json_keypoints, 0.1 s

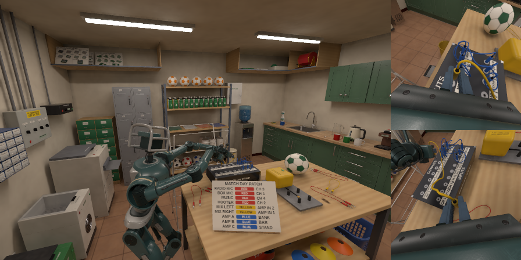R 539 253 287, 45 55 -70, 76 -65 -1, 12. L 695 584 187, 73 40 -56, 48 -88 0, 13. Base. Camera 390 -1006 862, -5 97 -23, 100 5 -1
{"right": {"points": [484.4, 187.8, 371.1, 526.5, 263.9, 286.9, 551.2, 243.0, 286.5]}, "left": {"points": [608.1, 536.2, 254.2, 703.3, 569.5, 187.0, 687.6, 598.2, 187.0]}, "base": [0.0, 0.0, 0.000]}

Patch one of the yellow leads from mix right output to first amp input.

{"right": {"points": [484.4, 196.9, 358.2, 531.6, 269.2, 274.2, 546.9, 256.2, 274.0]}, "left": {"points": [608.5, 537.5, 242.6, 700.6, 576.3, 175.5, 691.0, 594.0, 175.5]}, "base": [-0.1, -0.2, 0.001]}
